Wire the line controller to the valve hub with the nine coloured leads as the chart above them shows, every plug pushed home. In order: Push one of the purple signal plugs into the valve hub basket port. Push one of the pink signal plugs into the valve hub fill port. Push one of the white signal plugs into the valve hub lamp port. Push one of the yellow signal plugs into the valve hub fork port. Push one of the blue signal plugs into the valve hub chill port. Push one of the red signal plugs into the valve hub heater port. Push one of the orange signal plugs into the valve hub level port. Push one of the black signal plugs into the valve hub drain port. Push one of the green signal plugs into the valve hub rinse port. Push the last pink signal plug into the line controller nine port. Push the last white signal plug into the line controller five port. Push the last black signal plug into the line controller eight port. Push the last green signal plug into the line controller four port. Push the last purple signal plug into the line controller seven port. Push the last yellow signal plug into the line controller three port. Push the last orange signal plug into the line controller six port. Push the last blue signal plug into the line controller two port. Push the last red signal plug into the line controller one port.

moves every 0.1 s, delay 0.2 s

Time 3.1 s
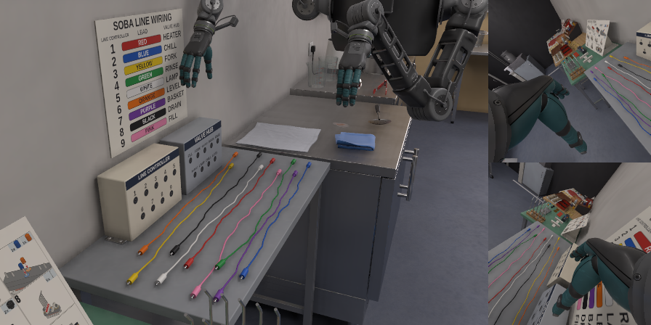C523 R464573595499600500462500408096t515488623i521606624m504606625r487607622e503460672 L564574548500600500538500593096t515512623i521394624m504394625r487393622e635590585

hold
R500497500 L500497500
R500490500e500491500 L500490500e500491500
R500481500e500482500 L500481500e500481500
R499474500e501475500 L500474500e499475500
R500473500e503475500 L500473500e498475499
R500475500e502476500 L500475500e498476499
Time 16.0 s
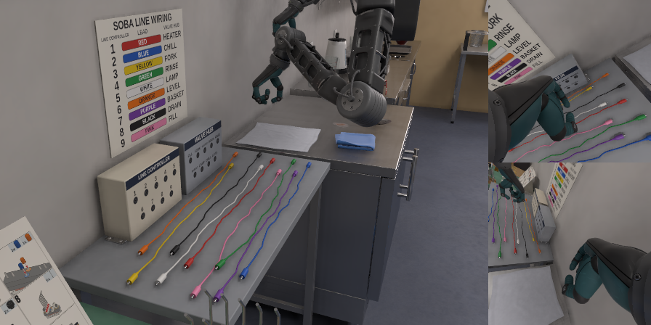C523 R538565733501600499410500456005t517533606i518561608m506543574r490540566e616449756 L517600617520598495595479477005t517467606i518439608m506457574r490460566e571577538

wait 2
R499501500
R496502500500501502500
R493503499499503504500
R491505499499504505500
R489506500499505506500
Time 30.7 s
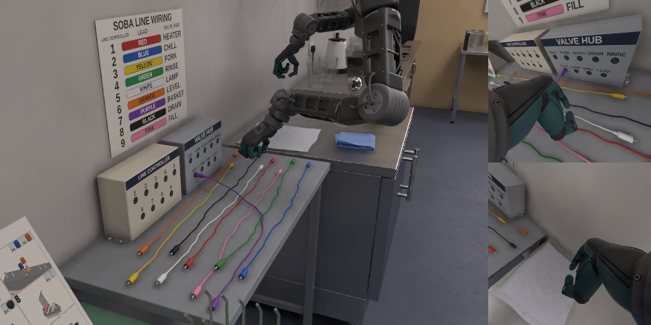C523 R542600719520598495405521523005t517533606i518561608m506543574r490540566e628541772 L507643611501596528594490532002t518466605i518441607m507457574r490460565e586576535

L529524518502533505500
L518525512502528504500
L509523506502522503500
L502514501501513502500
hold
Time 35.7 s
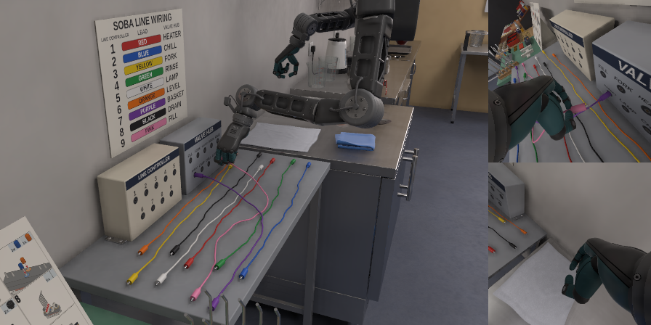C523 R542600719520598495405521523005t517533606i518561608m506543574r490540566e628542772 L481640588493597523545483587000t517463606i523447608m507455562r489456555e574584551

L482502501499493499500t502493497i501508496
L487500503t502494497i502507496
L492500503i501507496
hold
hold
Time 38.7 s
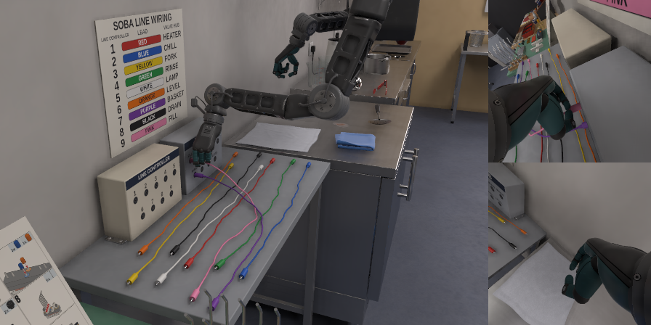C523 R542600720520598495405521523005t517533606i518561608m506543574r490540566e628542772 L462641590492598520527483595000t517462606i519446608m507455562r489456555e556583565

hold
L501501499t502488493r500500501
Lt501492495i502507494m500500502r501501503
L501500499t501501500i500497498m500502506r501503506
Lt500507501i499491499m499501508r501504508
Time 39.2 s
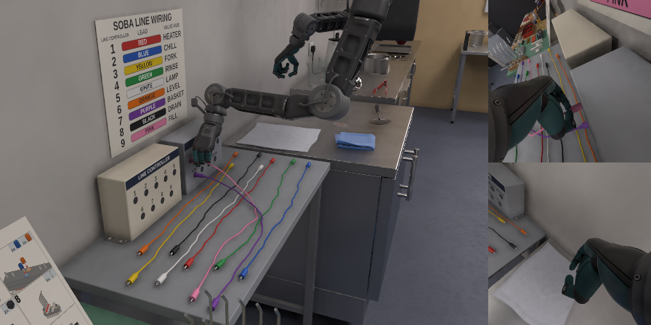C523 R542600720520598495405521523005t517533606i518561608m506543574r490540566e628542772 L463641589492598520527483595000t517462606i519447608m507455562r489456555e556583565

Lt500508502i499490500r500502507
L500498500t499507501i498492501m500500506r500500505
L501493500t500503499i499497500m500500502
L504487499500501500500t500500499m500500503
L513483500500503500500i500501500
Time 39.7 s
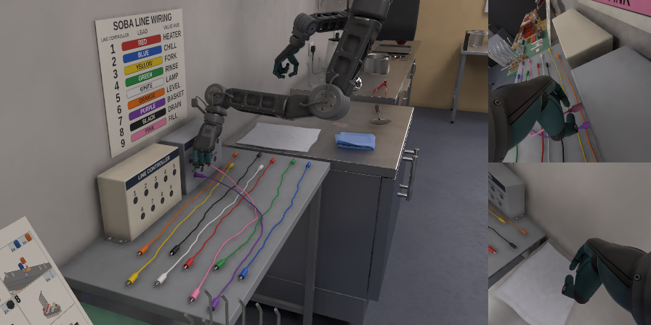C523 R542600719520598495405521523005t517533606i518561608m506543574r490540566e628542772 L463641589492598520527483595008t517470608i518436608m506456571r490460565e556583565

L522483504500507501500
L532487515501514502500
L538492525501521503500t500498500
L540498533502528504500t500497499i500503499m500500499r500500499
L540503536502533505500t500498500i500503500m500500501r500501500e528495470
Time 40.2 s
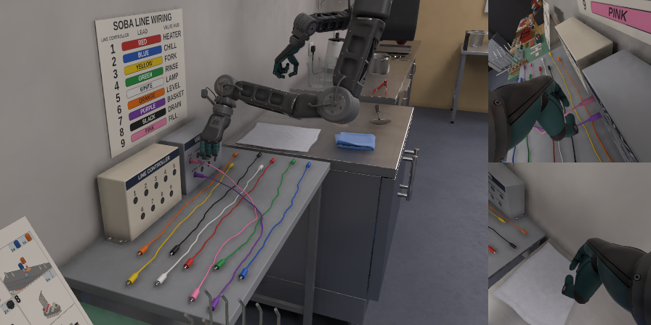C523 R542600719520598495405521523005t517533606i518561608m506543574r490540566e628542772 L471633591492597521537483591008t518470607i518436608m506456574r490460566e564584559

L538508537502536505500t500497498i501504498m500500499r500500499
L536511537502536506500t500500501i500501500m500500501r500500501
L534515538502536506500t500498499i500503499m500500499r500500499
L533518538502536506500t500502501i500499501m500500501r500500501
L530522537502536505500t500501500e498491482
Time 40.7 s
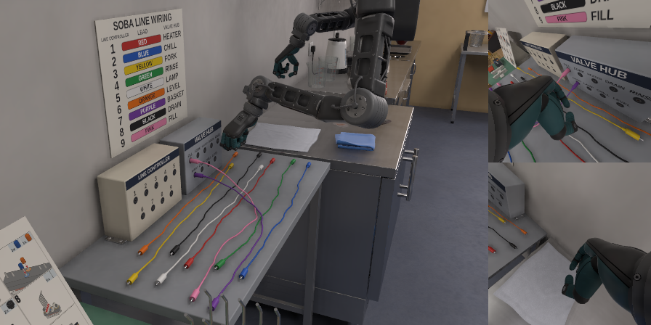C523 R542600719520598495405521523005t517533606i518561608m506543574r490540566e628542772 L490635609498596526581486557003t518466606i518439607m506456574r490460566e577582546

L528525536502536505500i500499501e492491485
L523529531503536505500e486492488
L518531524503535505500e481492490
L510529514502530505500e477492492
L504524508502524504500
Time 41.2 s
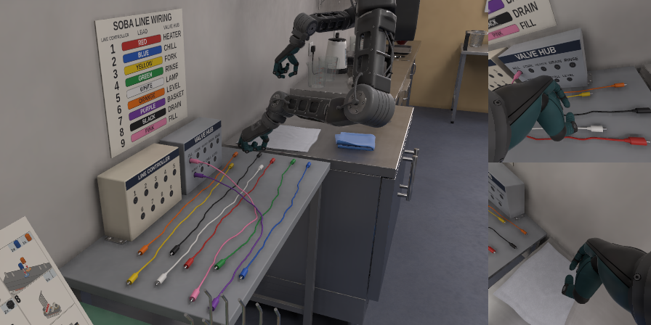C523 R542600719520598495405521523005t517533606i518561608m506543574r490540566e628542772 L506646628506596528600494497005t518467606i518439608m506456574r490460566e576578538

L500515503501514502500
hold
hold
hold
hold
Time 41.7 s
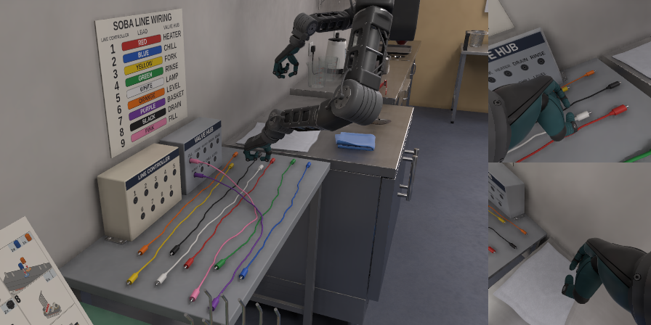C523 R542600719520598495405521523005t517533606i518561608m506543574r490540566e628542772 L510656632511596527593500463005t518467606i518439608m506456574r490460566e568576536

hold
L502512501
L503522503
L504525504
L501520502
L500514499
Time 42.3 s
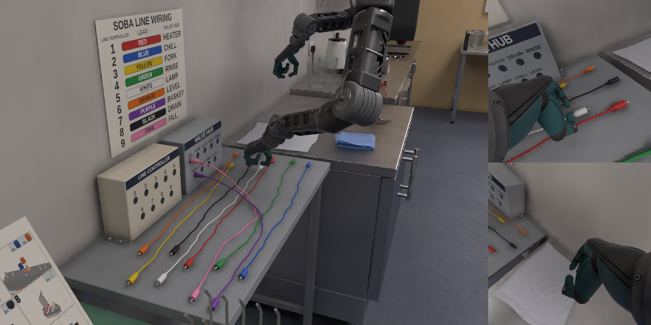C523 R542600719520598495405521523005t517533606i518561608m506543574r490540566e628542772 L510662633511596527593499464005t518467606i518439608m506456574r490460566e569577538

L500509500t500495500i500505500
L500505500
L500503500i501505500
Li501505499
Lt500499498i501504497m500500499r500500499
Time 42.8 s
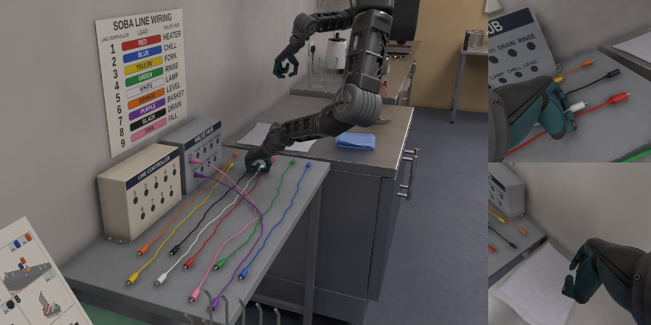C523 R542600719520598495405521523005t517533606i518561608m506543574r490540566e628542772 L511667633511596527593500464000t518464606i518442608m506456574r490460566e570579542

Lt501493496i502509495m500500497r500500497
L500500500t501488493i502512492
L500496500i502511494m500500497r500500497
L500492500m500500497r500500497
L500488500m500500497r500500497
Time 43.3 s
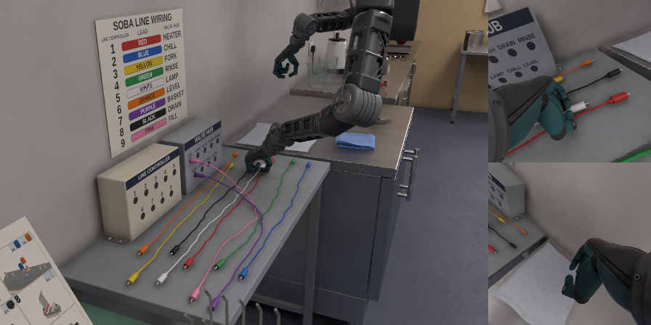C523 R542600719520598495405521523005t517533606i518561608m506543574r490540566e628542772 L511667633511596527593499464000t518463605i521447606m506456572r490460564e570579542

L500486500m500500497r500500497
L500489500t502489494i502510494m500500497r500500497
hold
Lm500500497r500499497
hold
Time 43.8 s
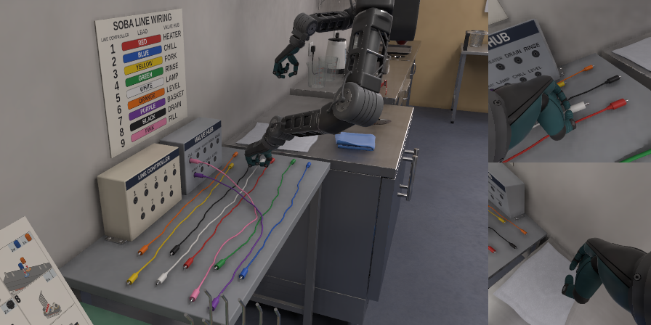C523 R542600719520598495405521523005t517533606i518561608m506543574r490540566e628542772 L510662633511596527593500464000t517463605i519447607m506456567r490460559e570578539

hold
L498494498500496500500i501511494m500499498r500499499
L496489495500491499500
L494486489500483497500
L490488484499477496500e519504503
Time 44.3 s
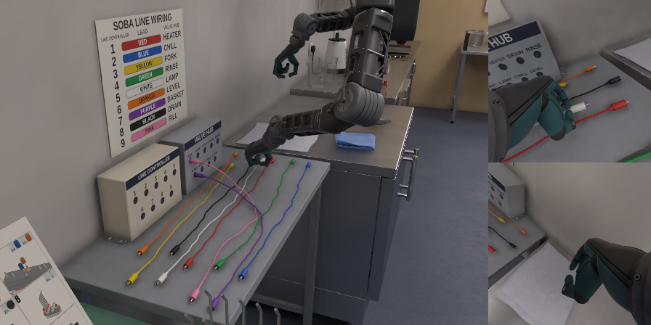C523 R542600719520598495405521523005t517533606i518561608m506543574r490540566e628542772 L510660632510596527594500467000t517463605i520447607m506456563r490458556e570578539

L487490480499473496500e520506507
L485493479499472496500e519507511
L486495479499472496500e517508514
L485496479499473496500
L484497479498473496500
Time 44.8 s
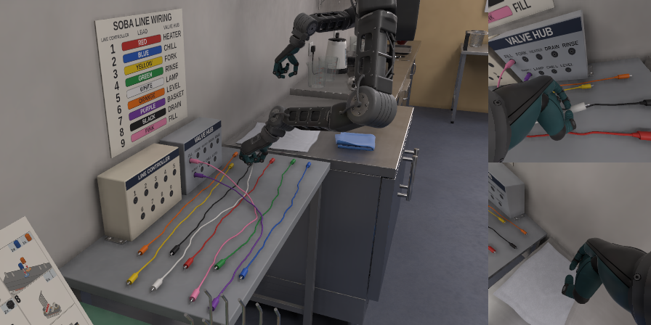C523 R542600719520598495405521523005t517533606i518561608m506543574r490540566e628541772 L504655624505595530599493508000t517463605i520447607m506455563r490458556e579580541

L484498479498473496500
L484499480498473496500
L483500480499473496500
L482500481499473497500e495508524
L481501482499473496500e491507525
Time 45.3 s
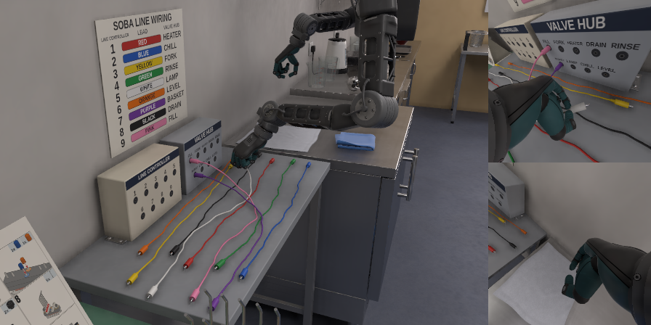C523 R542600719520598495405521523005t517533606i518561608m506543574r490540566e628541772 L496654613498596528584487553000t517463605i520447607m506455563r490458556e584584551

L481501483498473496500e487507527
L480502485498473496500e482505528
L480503488499475496500e475502520
L481503491499478497500e468498511
L483503496499483497500e469497506
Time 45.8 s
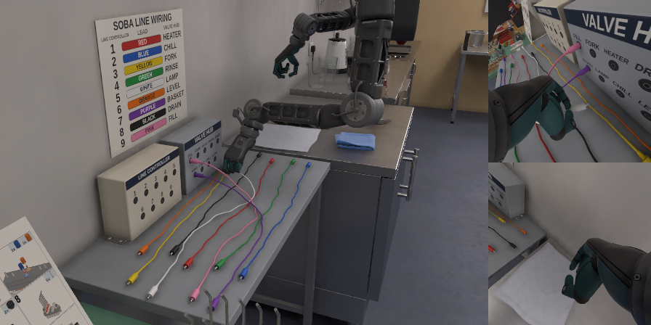C523 R542600719520598495405521523005t517533606i518561608m506543574r490540566e628542772 L487655605492597524553483583000t517463605i520447607m506455563r490458556e579588564

L486503499499487498500e475497508
L488502503e481497508
L489500504e485497504
L492499503500500500500e490498501
hold
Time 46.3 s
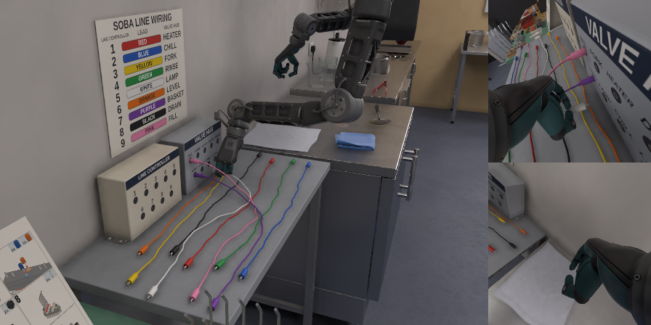C523 R542600719520598495405521523005t517533606i518561608m506543574r490540566e628541772 L478656603489597521527483595000t517463605i520447607m506455563r490458556e566587569

hold
hold
hold
L495501500
L490502501
L488501503e488497504
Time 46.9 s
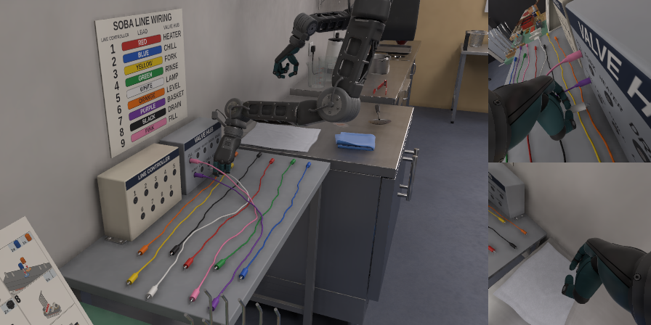C523 R542600719520598495405521523005t517533606i518561608m506543574r490540566e628542772 L477656604489597521527483595000t517463605i520447607m506455563r490458556e564586569

L490500504e487496501
L493500503e488496499
L493499503e489497499
L493498506e490497503
L492496508
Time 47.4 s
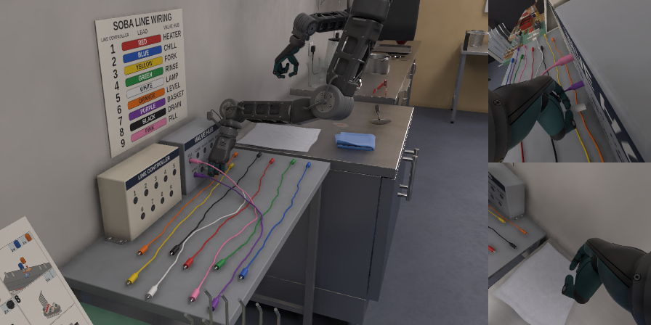C523 R542600719520598495405521523005t517533606i518561608m506543574r490540566e628541772 L472657605489597521527483595000t517463605i520447607m506455563r490458556e559585570

hold
L495497505
L495497504
hold
hold
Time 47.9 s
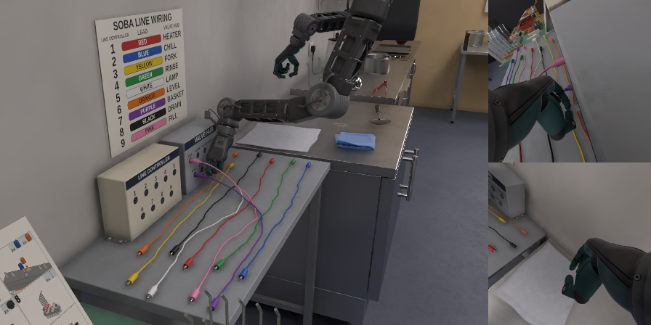C523 R542600719520598495405521523005t517533606i518561608m506543574r490540566e628541772 L471656606490597521527483595000t517463605i520447607m506455563r490458556e556584571

L492495505
L490494506
L489493506
L489494506
L488494507
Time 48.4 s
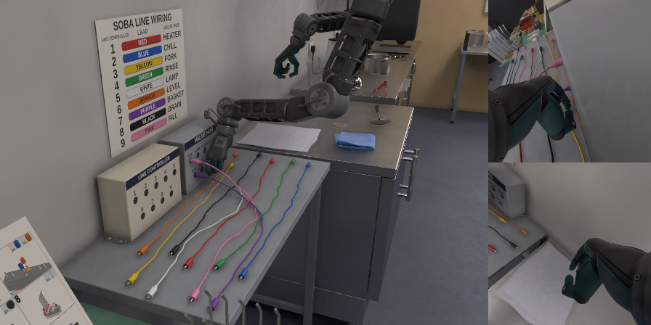C523 R542600719520598495405521523005t517533606i518561608m506543574r490540566e628541772 L471656607490597520527483595000t517463605i520447607m506455563r490458556e555584572

L488495508e490497502
L489496507e490497501
L489496505
L492497504
L496497503
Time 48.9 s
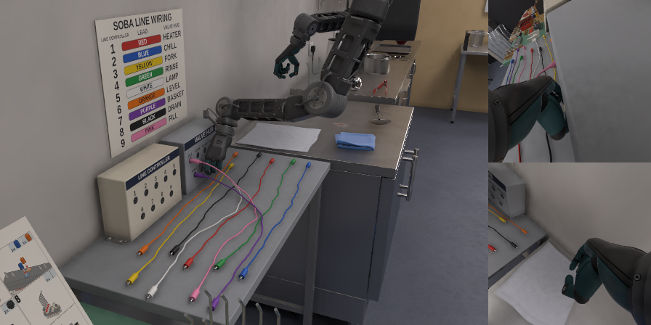C523 R542600719520598495405521523005t517533606i518561608m506543574r490540566e628542772 L470656607490597520526483595000t517462605i520446608m506455563r490458556e554583572

L500498500
L503500498
L504501498
hold
hold
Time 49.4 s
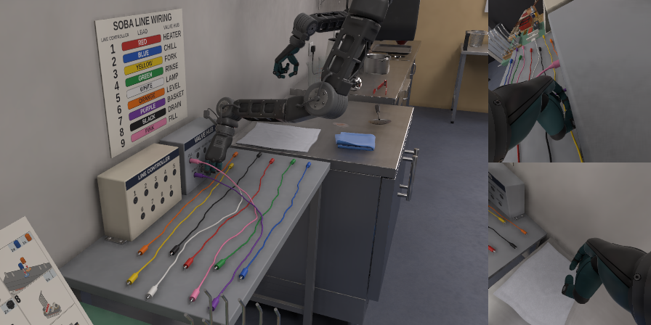C523 R542600719520598495405521523005t517533606i518561608m506543574r490540566e628541772 L470656607489597521527482595000t518462606i520446608m506455563r490458556e555583570

L502500500t501488494r499499500
L501500500t500492496i500507495m500500502r500500502
Lt500501499i499498498m500501507r500501505
Lt500507500i499491500m500501507r500502509
Lt500508501i499490500r500502507
L501499499i499492501m500500502r500501505
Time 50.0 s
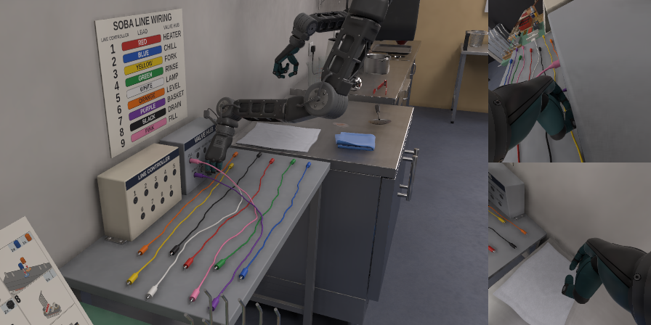C523 R542600719520598495405521523005t517533606i518561608m506543574r490540566e628541772 L470656607489597521527483595000t518462606i519446608m506455564r490458557e555583570

L502493499t500502501i500497501m500500502
L505486499t499506500i499494500m500500504
L513480502t498514502i498485501
L520476509500500501500
L528478526501501503500t499510501e517505498
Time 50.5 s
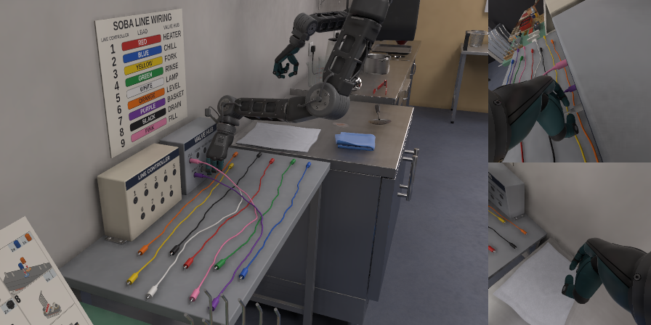C523 R542600719520598495405521523005t517533606i518561608m506543574r490540566e628541772 L471654606489597521527483595010t518471607i518435608m506457572r490460566e556584569

L531483543502502505500e516506508
L530492556502503507500e514506519
L526500559503503508500e512506526
L520509555503503508500e509504526
L516517547503503508500
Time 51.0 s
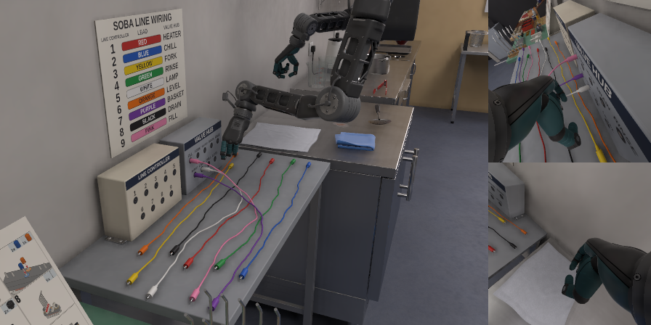C523 R542600719520598495405521523005t517533606i518561608m506543574r490540566e628542772 L484644622483596523531483594032t516486608i516421609m506456574r490460566e564586570

L511522533502503507500
L507522520502503506500
L503515508
hold
L500501500501500500500
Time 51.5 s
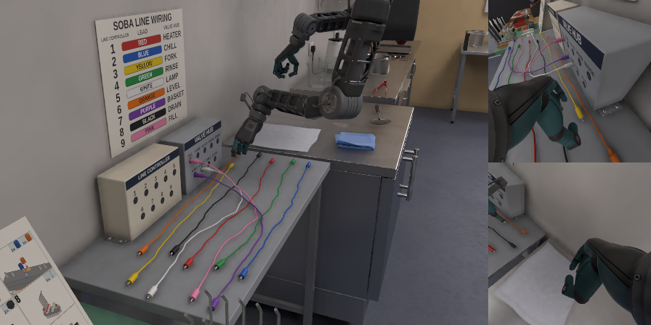C523 R542600720520598495405521523005t517533606i518561608m506543574r490540566e628542772 L491652643473592528538483591032t516486608i516421609m506456574r490460566e568588581

hold
hold
L487509503
L476518507
L474522509
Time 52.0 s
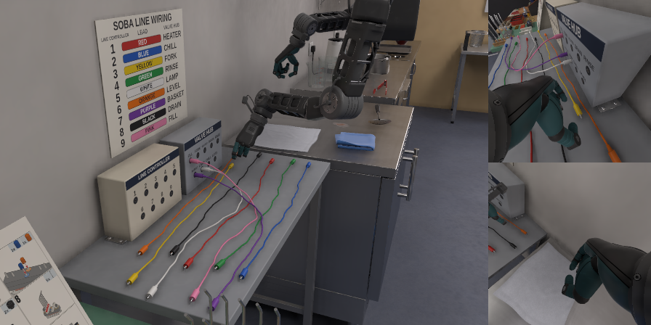C523 R542600719520598495405521523005t517533606i518561608m506543574r490540566e628542772 L491654643472591530538483591032t516486608i516421609m506456574r490460566e568588581

L484521507
L493518503
L497514501
L500507500
L504503498
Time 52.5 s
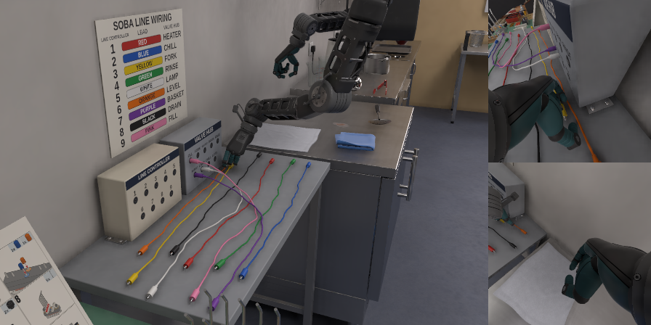C523 R542600719520598495405521523005t517533606i518561608m506543574r490540566e628542772 L483664646472591529538483591032t516486608i516421609m506456574r490460566e561585590

L509501496
L514501494i499499501e507504489
L517501493i499499501
L518501492
L519502492i499499501
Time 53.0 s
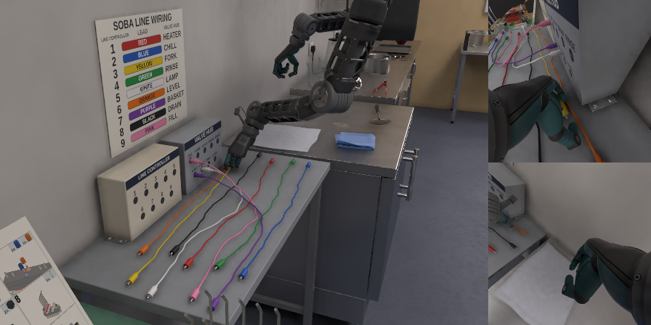C523 R542600719520598495405521523005t517533606i518561608m506543574r490540566e628542772 L485665645472591529539483591032t516486608i516421608m506456574r490460566e562586588

L518502492
L512502495
L506501497
Li499498501
hold
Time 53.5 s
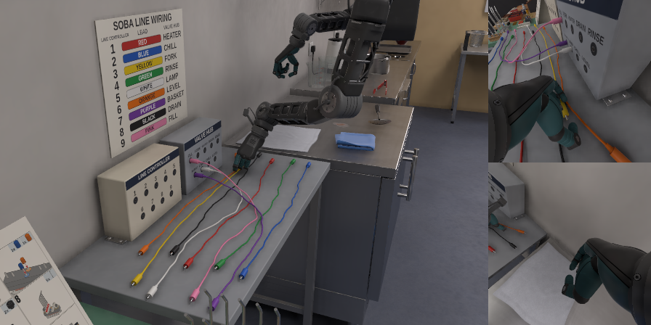C523 R542600719520598495405521523005t517533606i518561608m506543574r490540566e628542772 L492665642472591529539483591032t516486608i516422609m506456574r490460566e568588583

Li499498501
L501500500i499497501
L500492500
L499483499
L499483498500502500500
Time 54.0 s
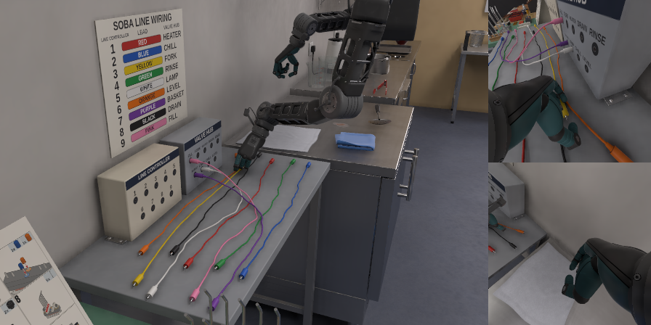C523 R542600719520598495405521523005t517533606i518561608m506543574r490540566e628542772 L493665642472591529539483591032t516486608i515421609m506456574r490460566e568588582

L501488498499506501500i500501499
L504492497498513501500i500502499
L505491496498519502500t500495499i501507498e499499470
L504491494497526502500t501488498i502512498e496496461
L503491492497530503500i501511499e494493457
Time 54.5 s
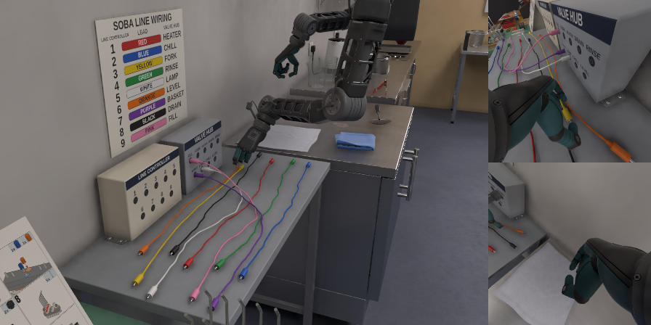C523 R542600720520598495405521523005t517533606i518561608m506543574r490540566e628542772 L494658641475592531549485586032t516486608i515420609m506456574r490460566e570588577

L502492492497532503500t501490499i501512500
L501493490497533503500t501494500i501505500
L498495490497533503500i501505500
L495497489497533503500t500495500i500503500
L494500490497532503500t499503499i500505499r500500499e477479466
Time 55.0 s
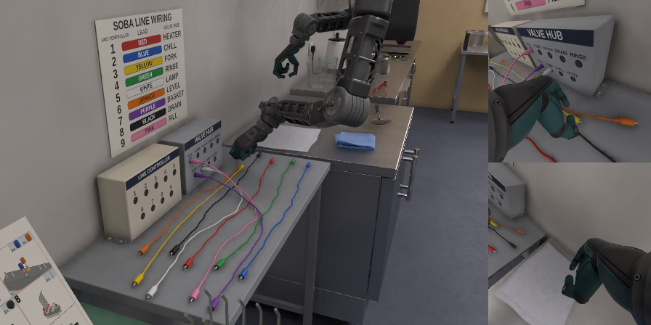C523 R542600719520598495405521523005t517533606i518561608m506543574r490540566e628541772 L495654637488593536587492549010t517471607i518436608m506456574r490460566e566584557

L493502490497532503500t500501500i500502500r500499500
L492504492497532503500t500501499i500502499r500499500
L494505494497532502500t501494498i501505497m500500498r500500498
L495505497497528502500t500499500i500501500m499500500r500501500
L496505498498521502500t501496499i501503499m500500499r500500499
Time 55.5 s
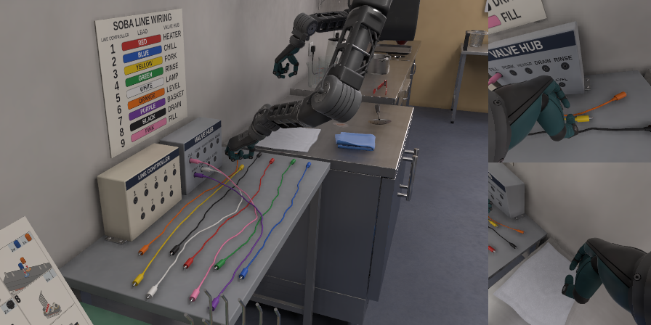C523 R542600719520598495405521523005t517533606i518561608m506543574r490540566e628541772 L493655632503595532600499495007t517470606i518440607m506456574r490459566e556575541

L499504500499512501500t500500501i499497502m500500501r500500501
Li499497501m500500501r500500501
L500500500
hold
hold
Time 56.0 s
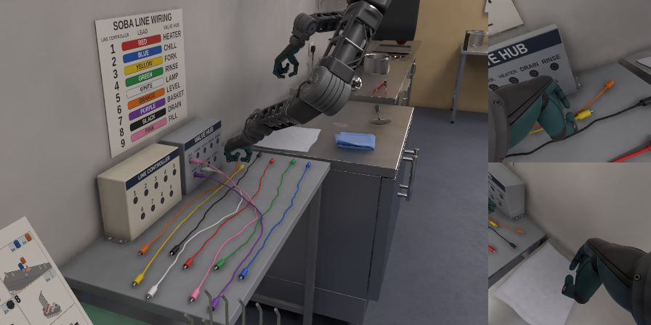C523 R542600719520598495405521523005t517533606i518561608m506543574r490540566e628542772 L492657631509596528595500469004t518467606i518440608m506457574r490460566e548569538

L503510503
L506519507
L506522507
L502518504
L500513500
L501509500
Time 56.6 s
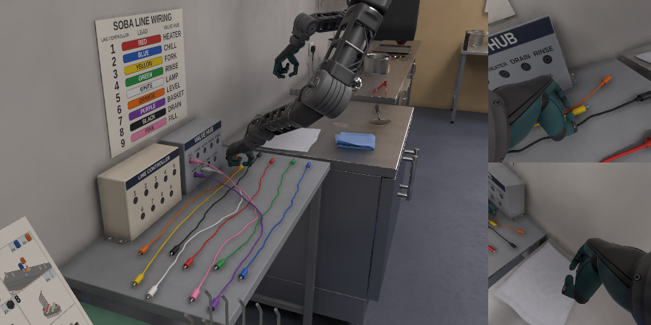C523 R542600720520598495405521523005t517533606i518561608m506543574r490540566e628542772 L494662633509596528595500470004t518467606i518439608m506457574r490460566e550572542

L505505499e501501500
L508503498
L507502498
L501502500
L498502501
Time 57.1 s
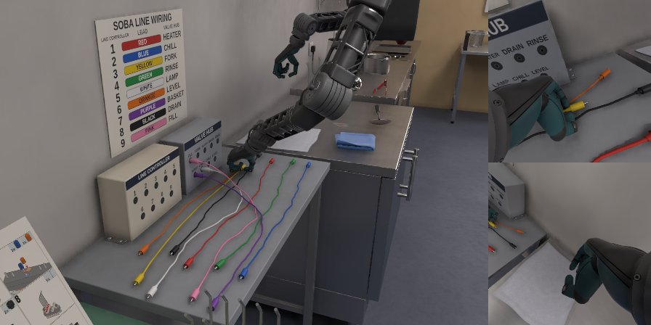C523 R542600719520598495405521523005t517533606i518561608m506543574r490540566e628542772 L495667633509596528595500470004t518467606i518439608m506457574r490460566e551573543

L499502501t500496501i501505500
L499503501
Lt500499501i501505500
L498503501t499502501i500505500
Lt500497499i500504498m500500499r500500499
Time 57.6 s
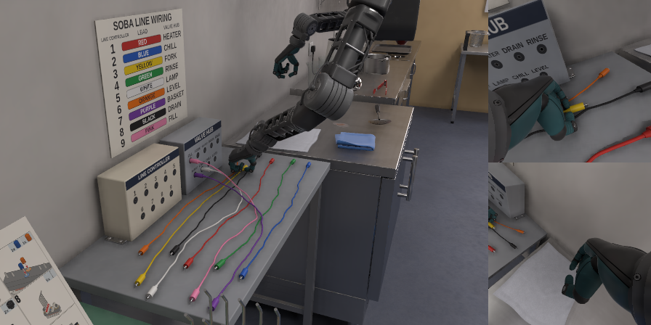C523 R542600719520598495405521523005t517533606i518561608m506543574r490540566e628542772 L496667633509596528595500470001t518466606i519442608m506457574r490460566e551574544

Lt501491496i502508495m500500497r500500497
L500502500t501486494i502511492m500500497
L499499500i502512492m500500497r500500497
L499494500m500500497r500500497
L499487500i499509495m500500497
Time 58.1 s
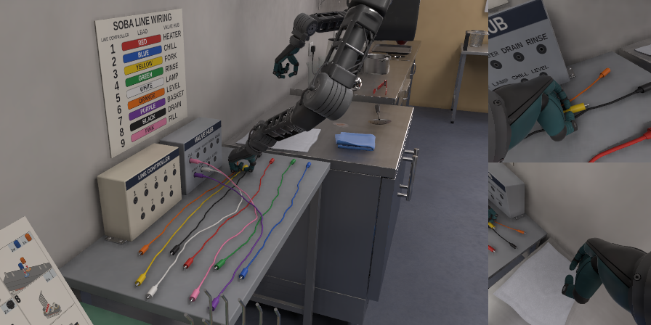C523 R542600719520598495405521523005t517533606i518561608m506543574r490540566e628542772 L495667633509596528595500470000t518464605i521446607m506456572r490460564e551574544

L500484500m500500497r500500497
L500489500t502491496i501510494m500500497
Lt502490496m500500497r500499497
hold
Li501511494m500499497r500499498
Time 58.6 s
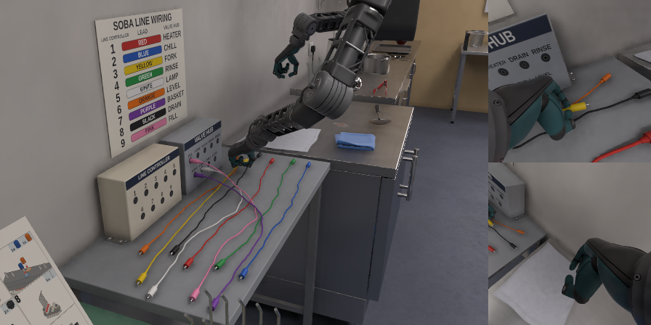C523 R542600719520598495405521523005t517533606i518561608m506543574r490540566e628542772 L495662633509596528595500470000t517462604i519447607m506456567r490460559e550572541

hold
L500496500500498500500
L500489499500494499500t502489495i502512493r500499499
L500482497499487498500
L499477493499480497500e509501495
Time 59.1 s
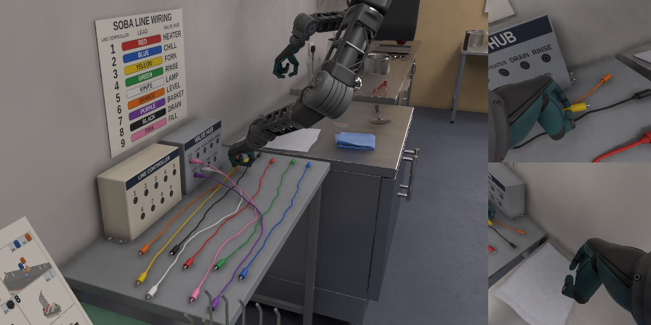C523 R542600719520598495405521523005t517533606i518561608m506543574r490540566e628542772 L495661633509596528596500470000t516462605i519447607m506455563r490458557e550572541

L498476489499476496500
L496477483499474496500
L496480480499474496500
L496483478499474496500
L494485476499474496500
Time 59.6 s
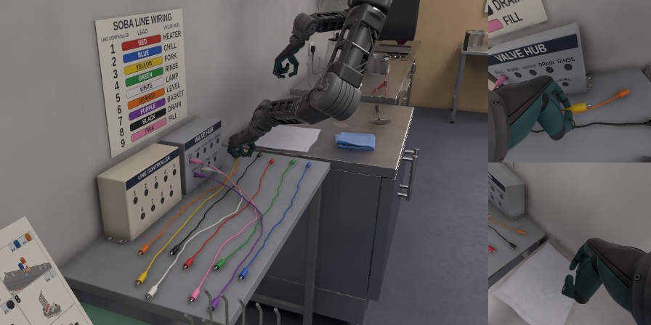C523 R542600719520598495405521523005t517533606i518561608m506543574r490540566e628541772 L494651629504596529600495504000t516462605i519447608m506455563r490458556e555573539

L493488475499474496500e505502500
L493491474499474496500e503502502
L492492474499474496500e503503504
L491494474499474496500e503505506
L490496474499474496500e501505507
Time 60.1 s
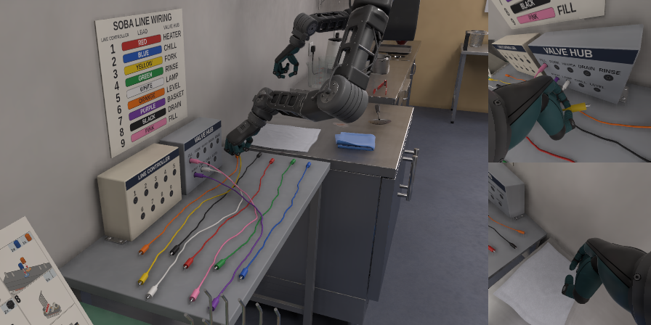C523 R542600719520598495405521523005t517533606i518561608m506543574r490540566e628541772 L491644618498596529589489544000t516462605i519447608m506455563r490458556e559574538

L489498474499474496500
L487498475499474496500
L486500477499475495500
L484501481499477496500
L484502487499481497500
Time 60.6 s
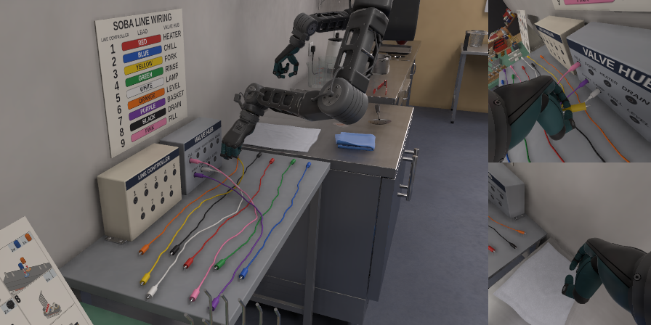C523 R542600719520598495405521523005t517533606i518561608m506543574r490540566e628542772 L485641603491596525556484581000t516462605i519447608m506455563r490458556e560576542

L485502494499486498500
L486502499499491499500
L486501503
L490500504
L495499503500500500500
